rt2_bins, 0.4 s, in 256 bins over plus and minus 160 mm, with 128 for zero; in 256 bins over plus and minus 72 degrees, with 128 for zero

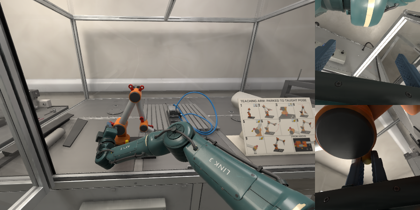R 750 -53 150, 98 -12 13, 17 43 -89, 15. L 152 209 419, 2 11 -99, 11 99 11, 110. Base. Head -24 19. Camera 114 -39 463, 86 -39 -32, -41 -91 0

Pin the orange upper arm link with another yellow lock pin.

0 128 128 128 128 128 128 186 128 128 128 128 128 128 0 128 128 128 128 128
